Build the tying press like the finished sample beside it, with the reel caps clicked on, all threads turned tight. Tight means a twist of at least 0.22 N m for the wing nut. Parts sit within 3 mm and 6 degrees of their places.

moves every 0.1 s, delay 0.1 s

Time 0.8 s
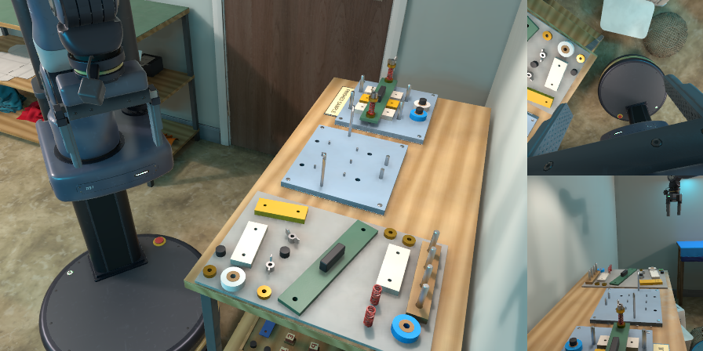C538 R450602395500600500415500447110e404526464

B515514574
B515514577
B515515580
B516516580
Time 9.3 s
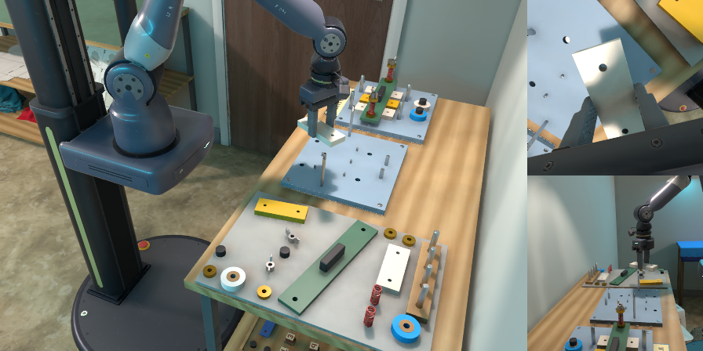C538 R534650492500600499426500432045e470537490

R531504543500480499500
R527512539500482499500
R522518532501485500500
R518525525501489500500
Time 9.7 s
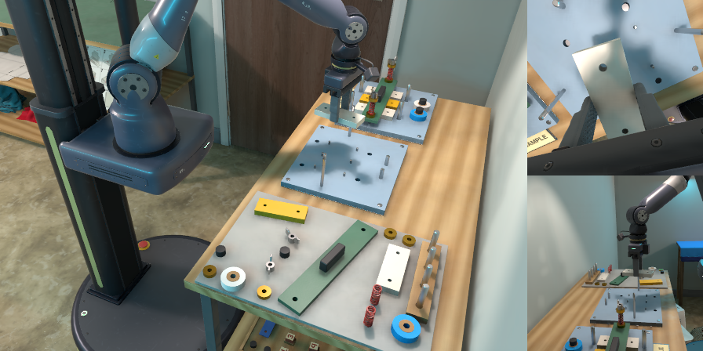C538 R546654510500600499449500414045e481545498

R514530519500491499500
R509535514500493499500
R505536508500496499500
R502529503
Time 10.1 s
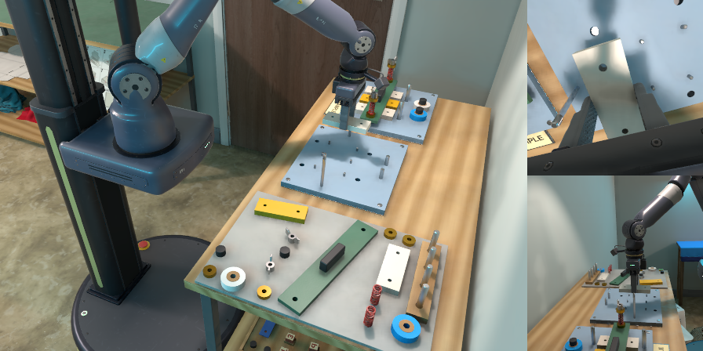C538 R551668518500600500460500408045e490554503

R501521501
R500511500
hold
hold
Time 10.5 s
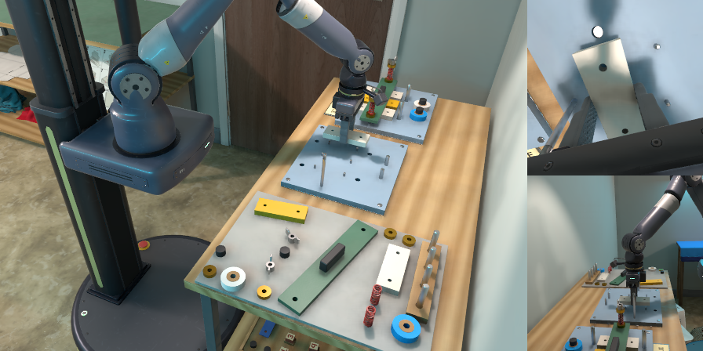C538 R552676519501600500460500408045e493557504

hold
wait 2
R498498499
hold
hold
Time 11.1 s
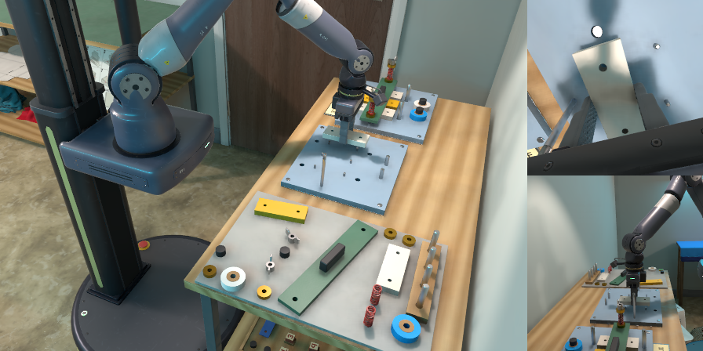C538 R552676519501600500460500408045e492557504

hold
R498500500500499500500
R497502500500499501500
R497504500500499501500
R497505500
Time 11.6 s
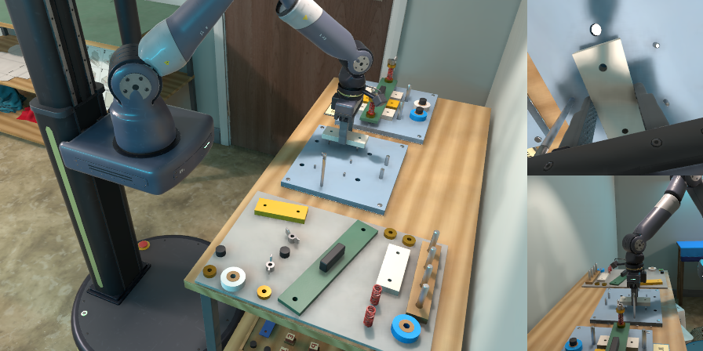C538 R551677519500600500461500408045e493558504

R497504501
R498504500
R499505500
R499505499
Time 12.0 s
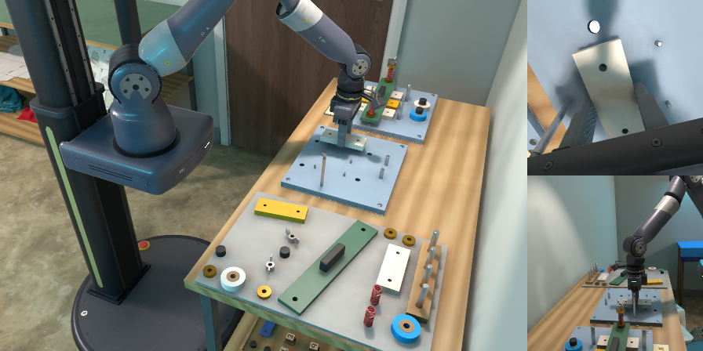C538 R551679519500600500462500408045e494559505

R499505500
R499505499
R499505500
R499505499
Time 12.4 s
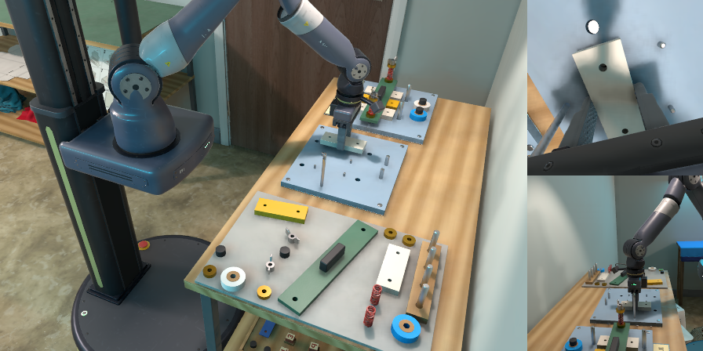C538 R551682519500600500462500408045e495560505

R499504499
R499504499
hold
hold
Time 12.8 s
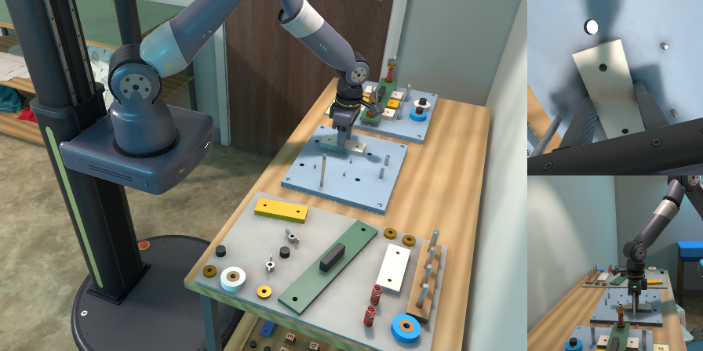C538 R551684519500600500462500408045e496561505

R499500499500499500510
R499500499500499500506
R499499500500500500500
hold
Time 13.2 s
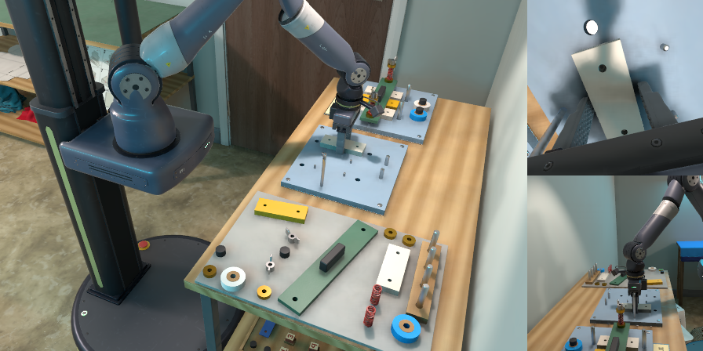C538 R551684519500600500462500407055e496561505

hold
hold
hold
hold
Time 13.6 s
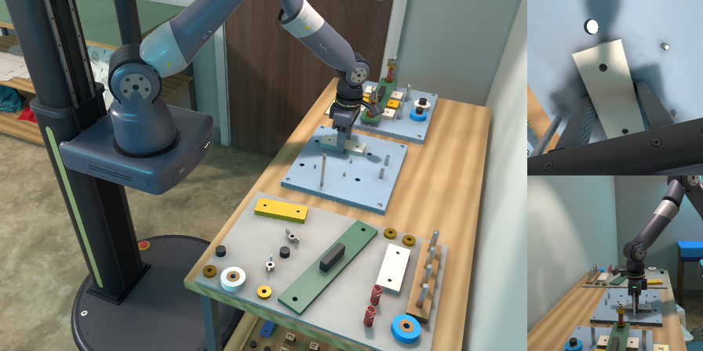C538 R551684519500600500462500408051e496561505

hold
R499496499
R499492499
R499485499
R498477499
R495467493
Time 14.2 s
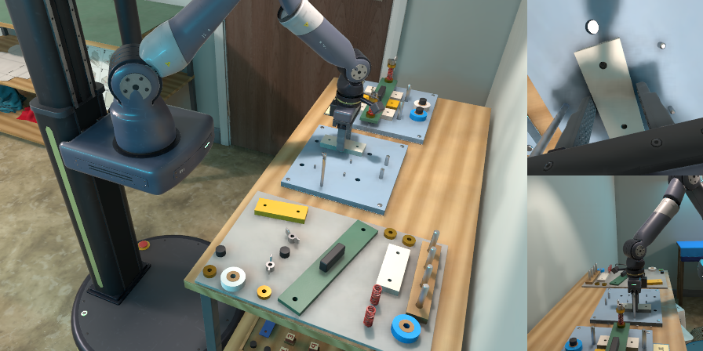C538 R551679519500600500462500408051e493558504

R490460486500499500500
R482462475500498500500
R476470466500498500500
R472478460500498500500
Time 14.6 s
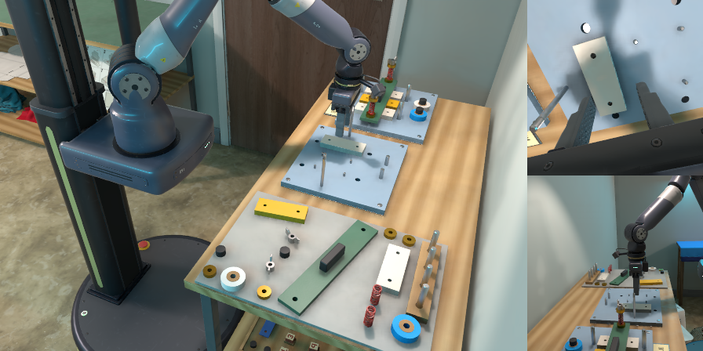C538 R546664511500600500464500407051e483546498

R470484458500497501500
R470489457500497501500
R469491455500497500507
R469493457499497500500
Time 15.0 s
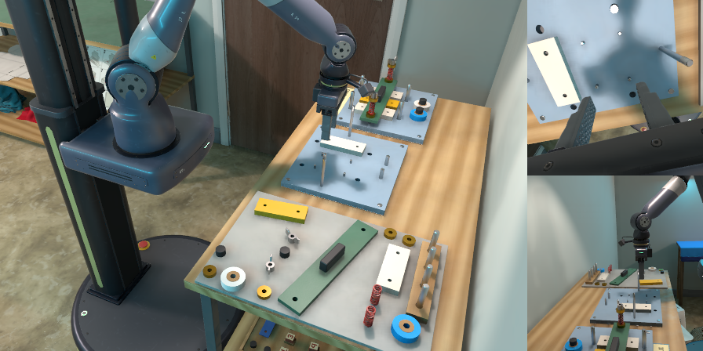C538 R534658492500600501467501405051e472538488

R469494456499497500500
R470498456500498500500
R470501456500498501500
R471507458499497501500
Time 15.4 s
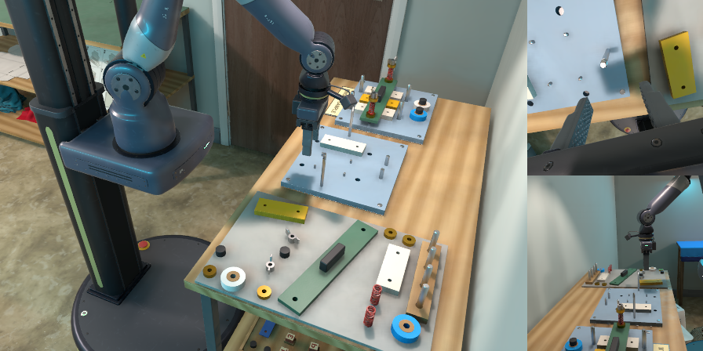C538 R521656473500600501471501404058e464534480

R472514460499497500500
R477520467
R483525475500499500500
R487531482
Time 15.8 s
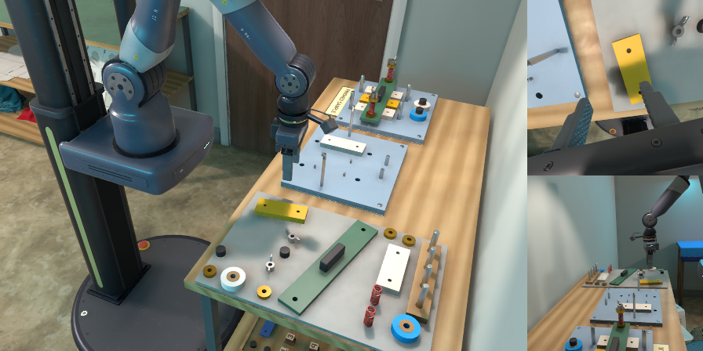C538 R511663458500600501474501403058e465535472

R491534488499499500500
R495528494
R498520498
R499510499500500500500
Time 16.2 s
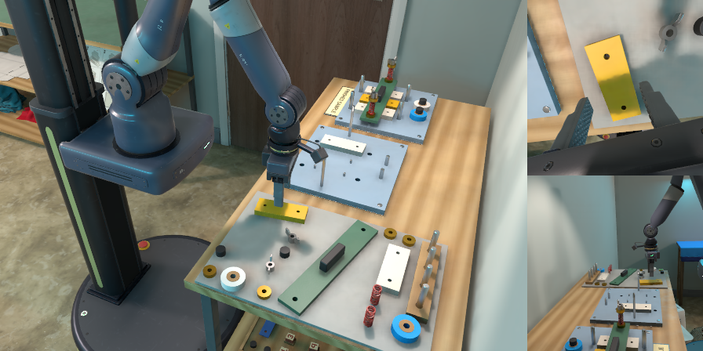C538 R508676453500600500476500403058e474541467

R500503500
hold
hold
hold
hold
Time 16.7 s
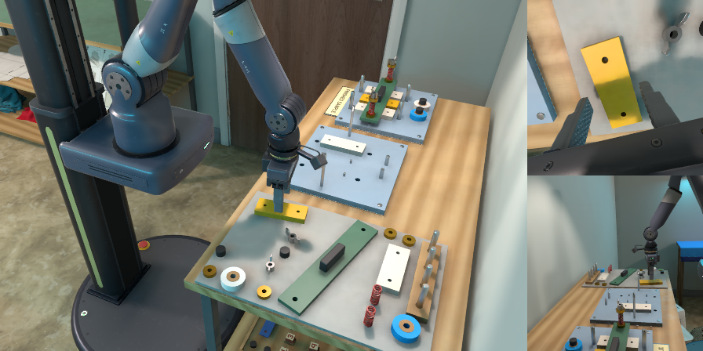C538 R508677453500600500476500403058e474542467

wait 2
R500500500
hold
R499500500
hold
R499504500
R499513501
R499519501500499500500
R499519500
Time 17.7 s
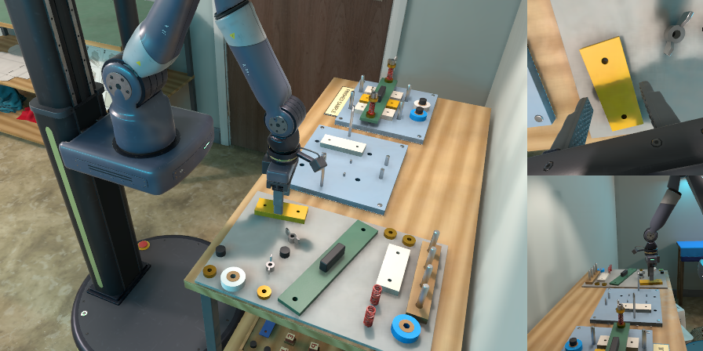C538 R508681453500600500476500403058e478545465

R499514499
hold
R499501500
hold
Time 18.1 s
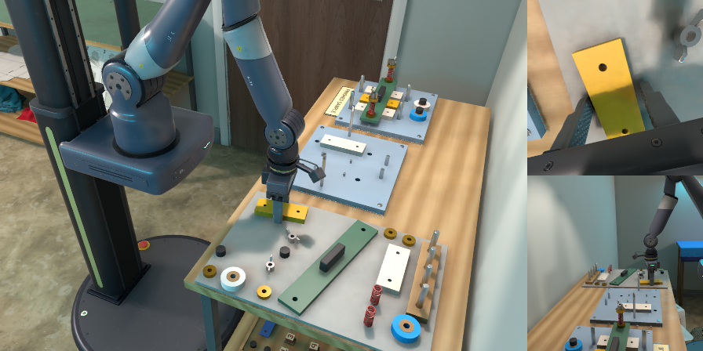C538 R508686453500600500477500403058e481547464

R500499500500500500460
R500499500500500500460
R499499500500500500460
R499500500500500500460
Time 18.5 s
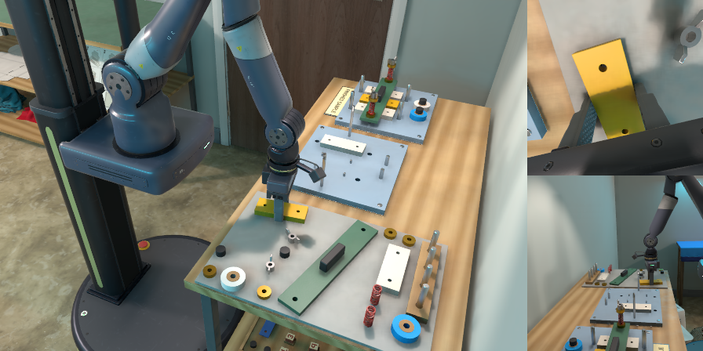C538 R508686453500600500477500403045e481547464

R499500500500500500490
R499500500500500500490
R499500500500500500490
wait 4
R500492500
R500482500
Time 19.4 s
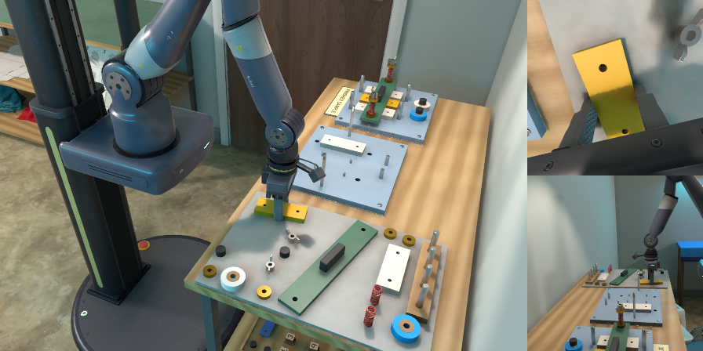C538 R508685453500600500477500403045e480547465

R499467500
R500455502
R503448506500501500500
R507448511
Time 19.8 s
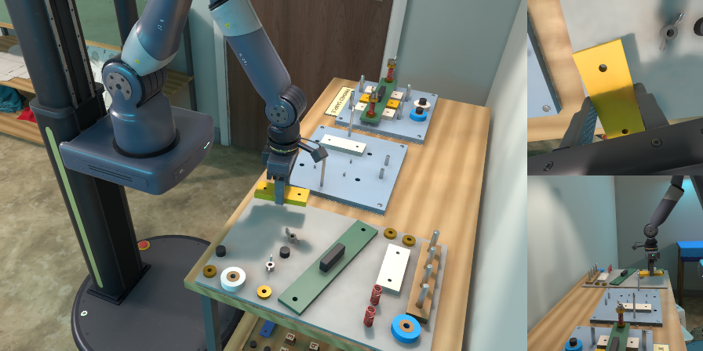C538 R508667455500600500476500403045e467536471

R514454519500502500500
R521461527500502500500
R526474535500503500500
R530485541501504500500
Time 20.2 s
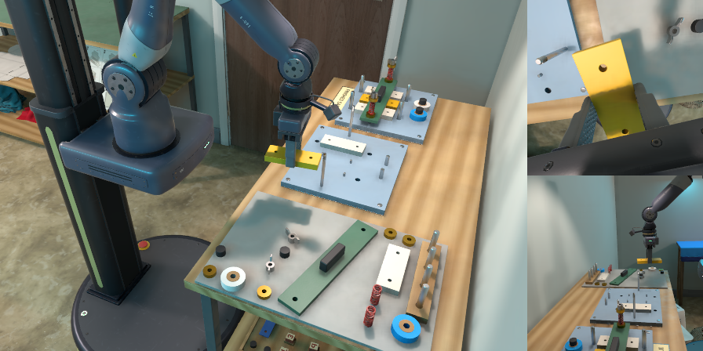C538 R516651466500600499473499404045e459531479

R532495543501504500500
R533501543501504500500
R533506543500504500500
R532510542500503499500
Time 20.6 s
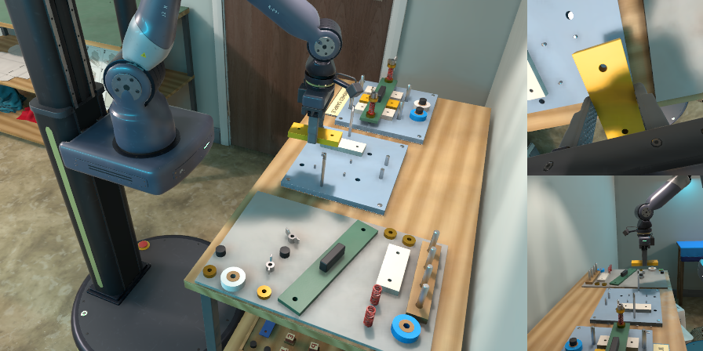C538 R530651485499600499467499406045e468535486

R529517539501503499500
R526524535501503499500
R521529527501503499500
R515531520
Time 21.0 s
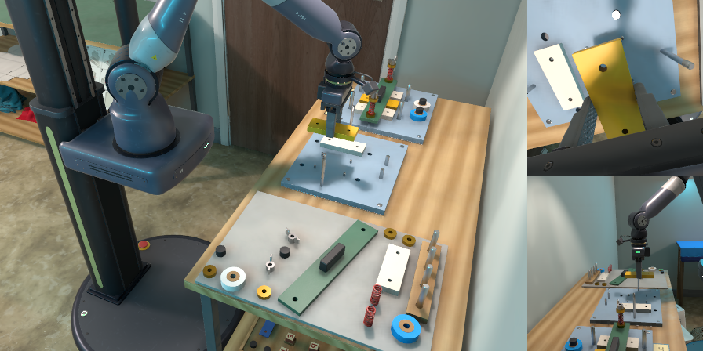C538 R541660500500600500463499407045e480543493

R511534513500501500500
R507535508500501500500
R503530504
R500521501
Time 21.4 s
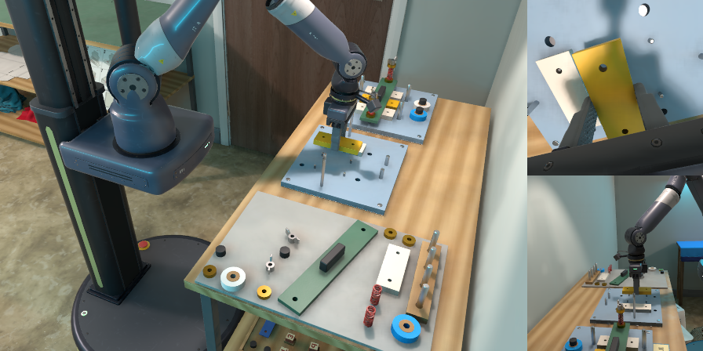C538 R545675505499600500461499408045e490552497

R499509500
R499502499
hold
hold
hold
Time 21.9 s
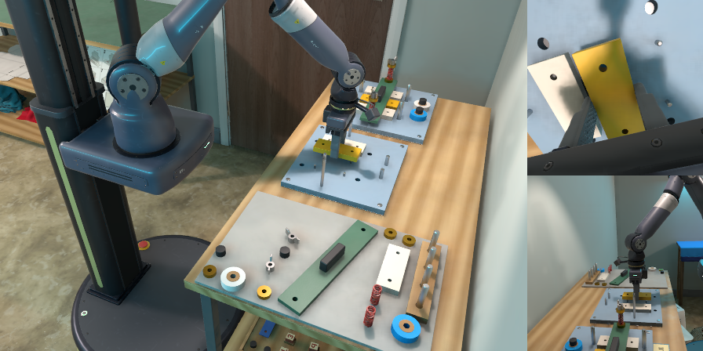C538 R545678505500600500462500408045e491554497

hold
hold
R498498499
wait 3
R500501500
R500503499
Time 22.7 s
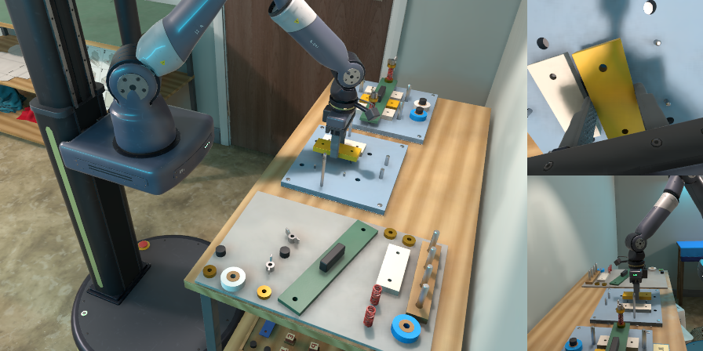C538 R545678505500600500462500408045e491554497

R500504499
R499504499
R499505500
R499505500
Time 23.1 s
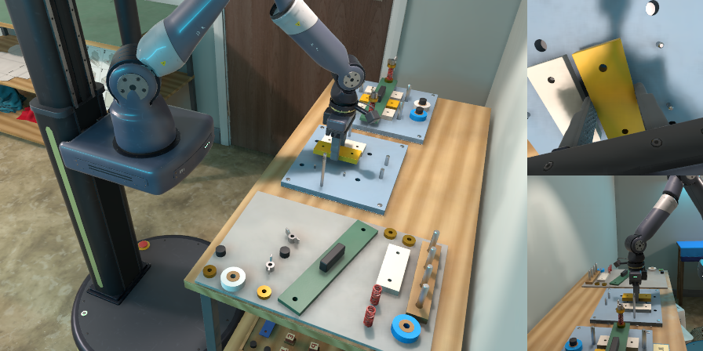C538 R545680505500600500462500408045e492555497

R499505500
R499505499
R499505499
R499504499
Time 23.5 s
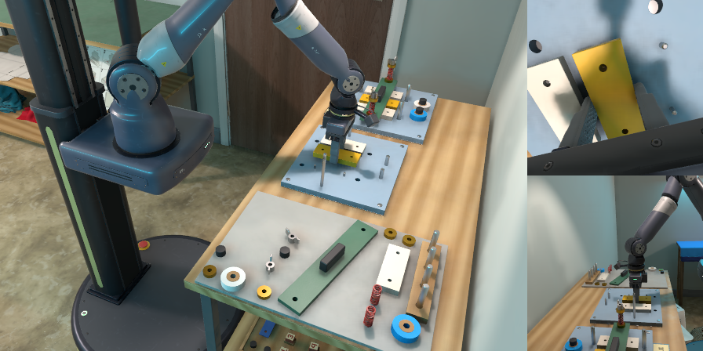C538 R545683505500600500462500408045e494557497

R499503500
hold
R499500499
R499500499
hold
R499500500500500500510
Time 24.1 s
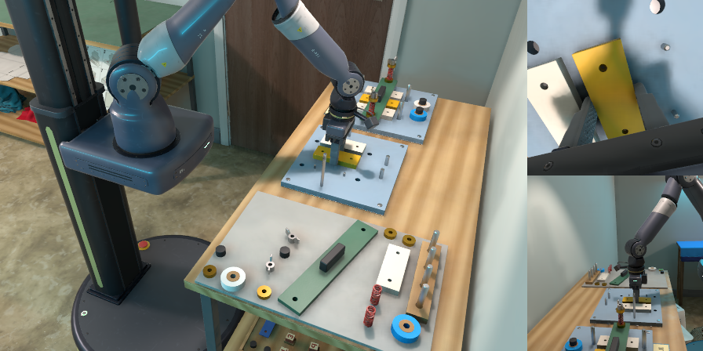C538 R545684505500600500461500408045e494557497

R499500500500500500506
hold
R499499499
hold
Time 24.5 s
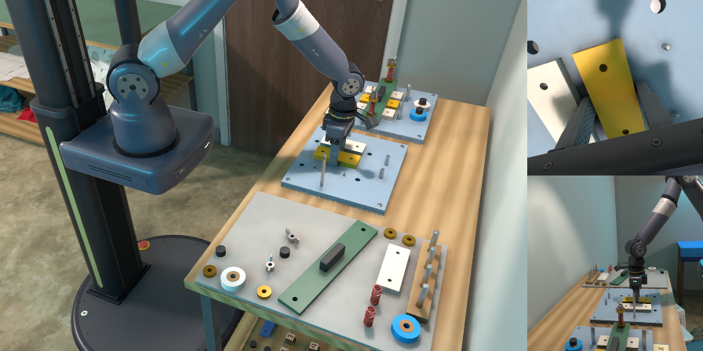C538 R545684505499600500462500408051e494558497

hold
R499495499
R499491499
R499485500
R499480497500501500500
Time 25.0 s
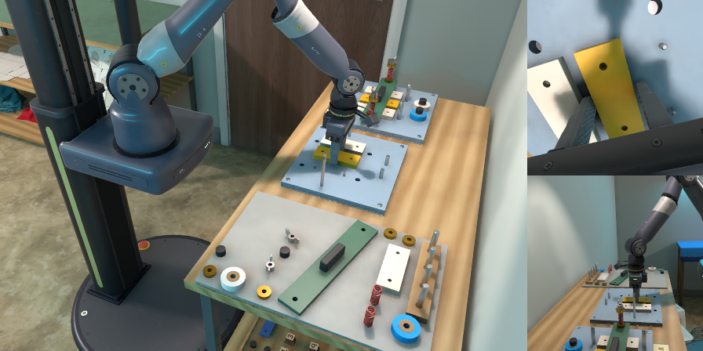C538 R545681505499600500462500408051e492555497

R502476482500508499500
R505477464500517500500
R508485452500522500500
R510493447500525500500
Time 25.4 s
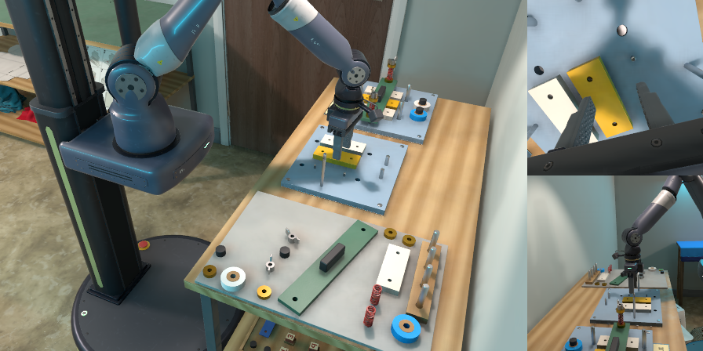C538 R548672492500600500443500418051e489551490

R510498444500527500500
R510500445500527499500
R509501444500527500500
R509501445500526500507
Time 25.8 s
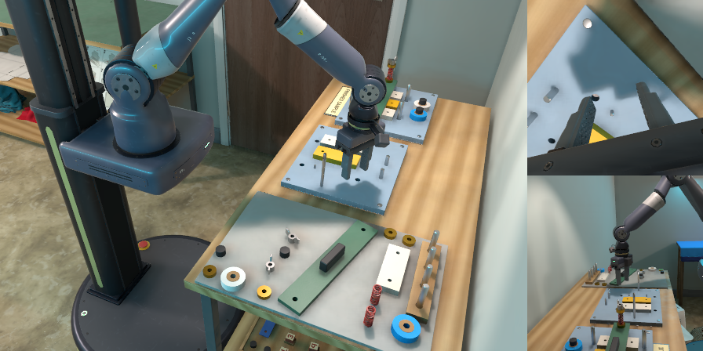C538 R553672468500600500415500447051e492555477

R510502444500526500500
R510502445500526499500
R510502446499526499500
R509502446499526500500
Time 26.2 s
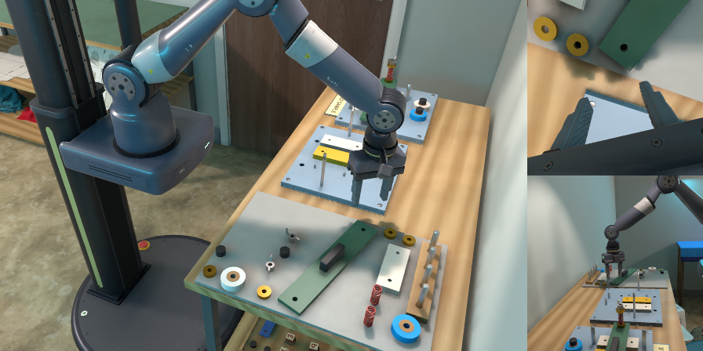C538 R558673444500600501401500484058e494561465

R510503445500526500500
R510503446500526500500
R509504449499524500500
R507505455499521499500
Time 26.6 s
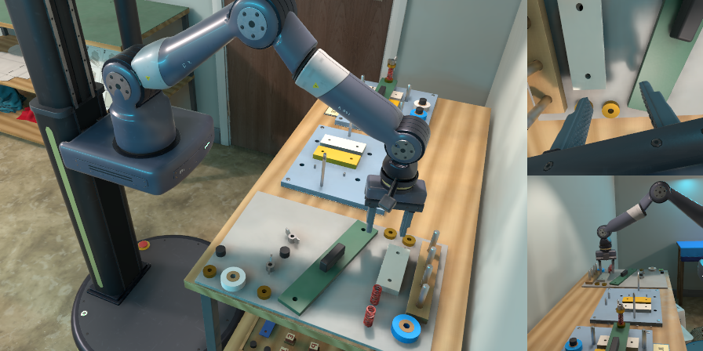C538 R563675421500600500402500522058e497573453

R505506467500516499500
R503507478500511500500
R502505490
hold
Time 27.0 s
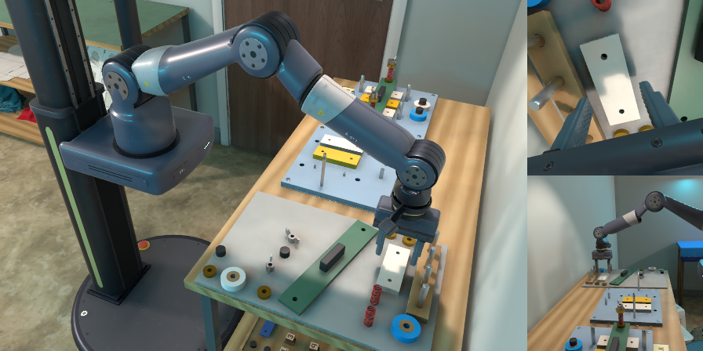C538 R565678411500600501408500539058e499581447

hold
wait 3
R500499501
hold
hold
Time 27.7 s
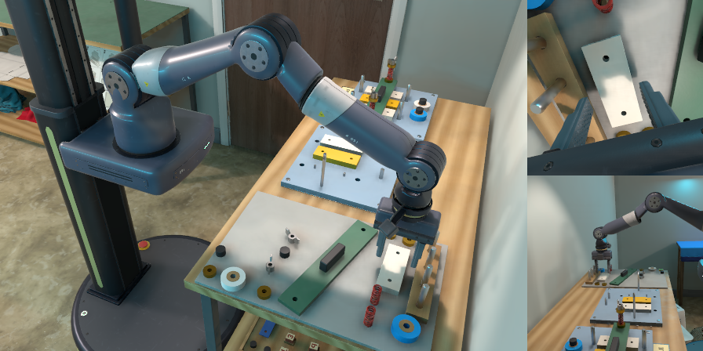C538 R566678411500600500408500538058e499581447

hold
R498508500500501499500
R498517500
R498520500500501500500
R499517500
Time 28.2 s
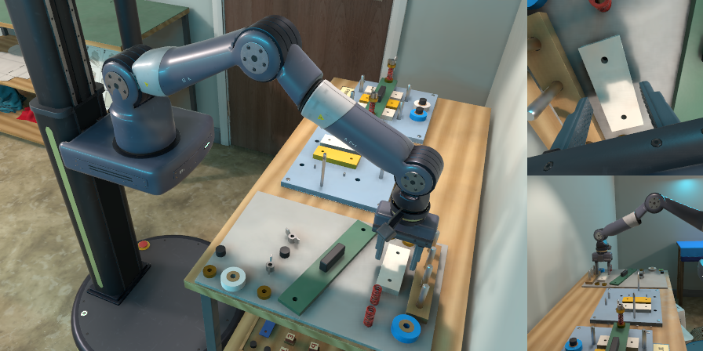C538 R565683411501600500408501539058e500583447

R500509500
hold
R499499500
R499499500500500500460
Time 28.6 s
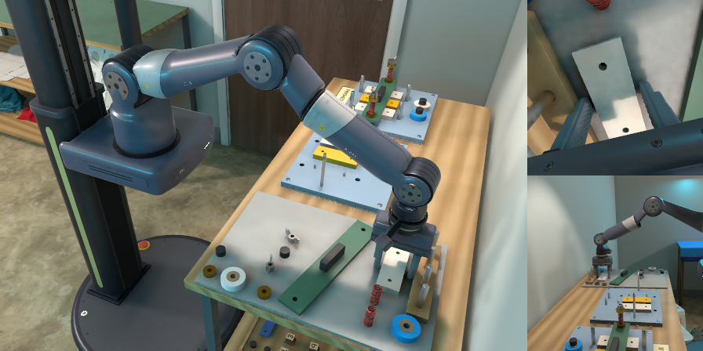C538 R565686411500600500408500540058e500585446

R499499500500500500460
R499499500500500500460
R499499500500500500460
R499499500500500500490
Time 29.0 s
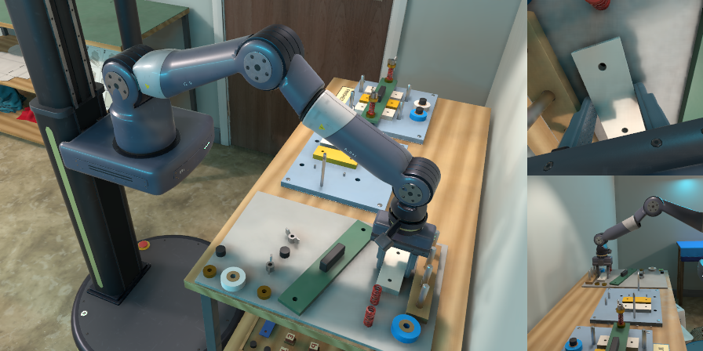C538 R565686411500600500408500540045e500585446

R499499500500500500490
R499499500500500500490
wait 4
R499491500
R499482502499499500500
R496471513499493500500
R491466525500486500500
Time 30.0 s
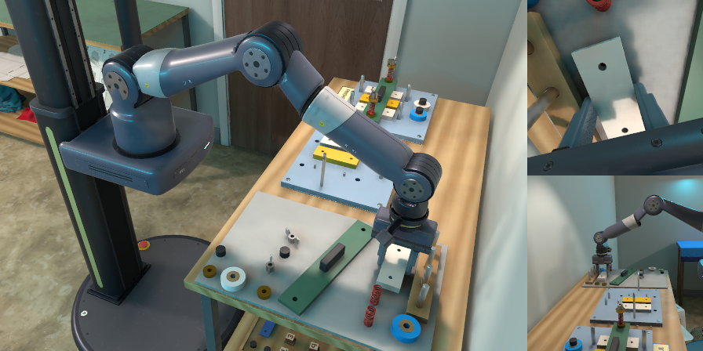C538 R565681412500600499407500538045e499579448

R488465535500481500500
R487469541500477500500
R486473544501475501500
R485474546501474501500
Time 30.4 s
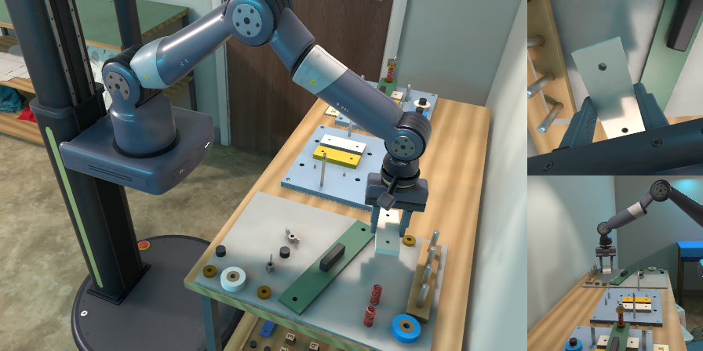C538 R560668427501600499400501509045e493562458

R484475548500474500500
R484476548500474500500
R485477546500474501500
R485477547501473501500
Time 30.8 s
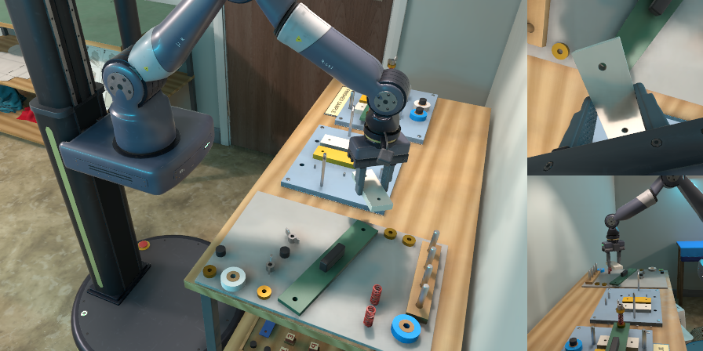C538 R553657447501600499405500470045e485549470

R485477546501474501500
R485477545500474500500
R484480547500473500500
R484486549500473500500
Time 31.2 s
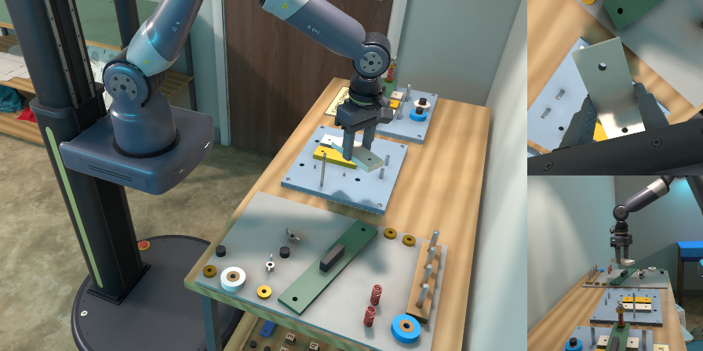C538 R547648467500600499424500435045e476540480

R485501545500475501500
R487515540501478501500
R491526529501483500500
R494532519500489500500
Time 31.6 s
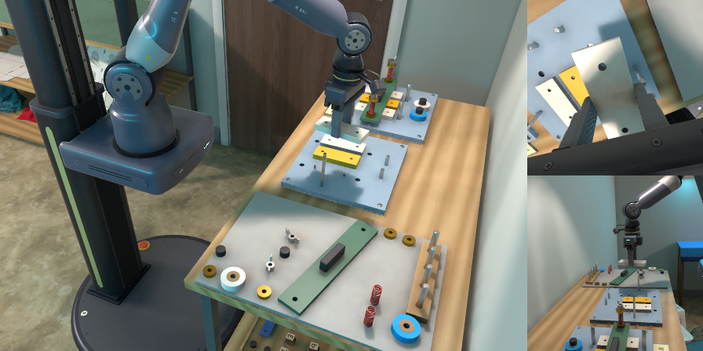C538 R541650486500600499452499412045e475539487

R496536511500493500500
R497538506500496500500
R498538503
R499536501501499499500
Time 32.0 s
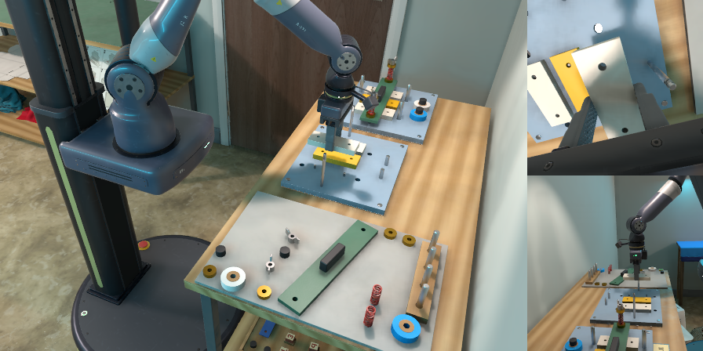C538 R539666490499600499460499408045e483546489

R499530500
R499521499500500500500
R499510499
hold
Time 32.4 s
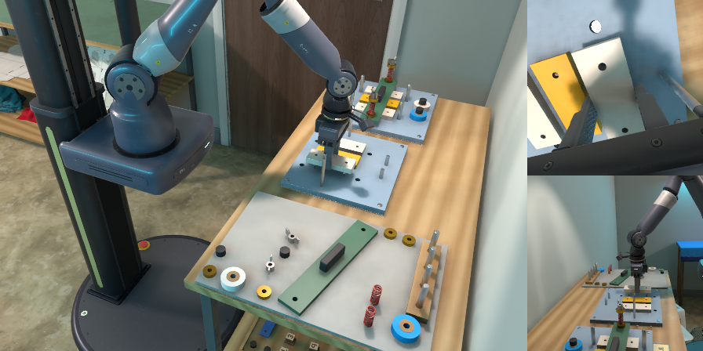C538 R539678491499600500461499408045e489551489

R499499500
R499499500
hold
R499501499
R498504499
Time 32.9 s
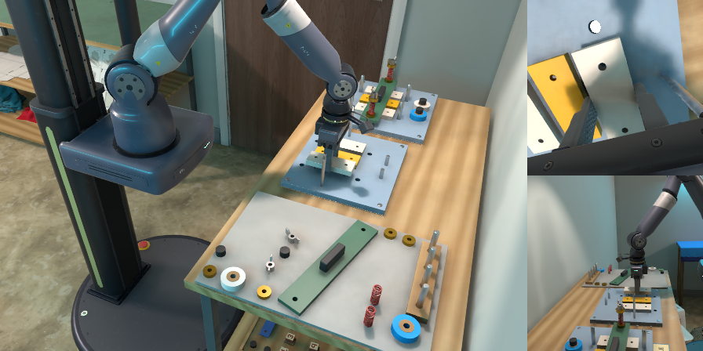C538 R539678491499600499461499408045e489551489

R498505500501499499500
R499505500
R499505500500500500500
R499505499
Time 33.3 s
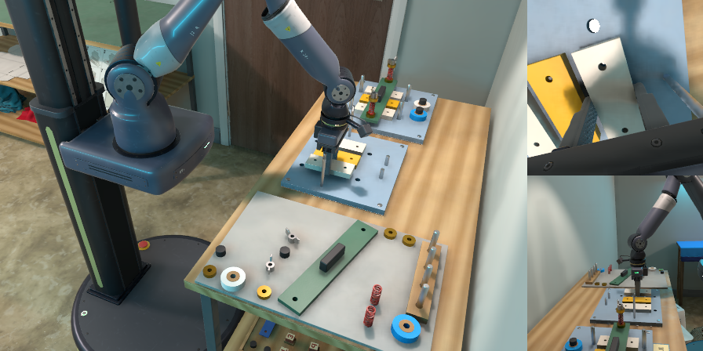C538 R539681491500600500462500408045e490552489

R499505500
R499505500
R499504500
R499502499
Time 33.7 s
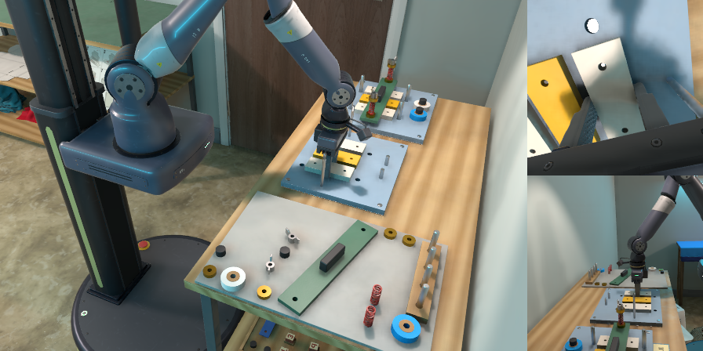C538 R539683491500600500462500408045e492554489

hold
hold
R499500499500500500510
R499500499500500500506
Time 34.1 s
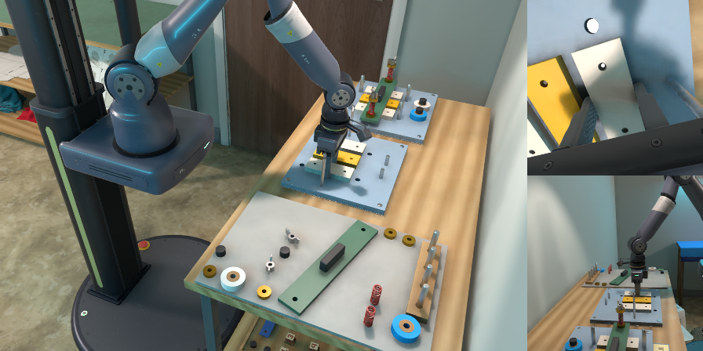C538 R539684491500600500462500408046e492554489

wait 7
R499500499
hold
hold
hold
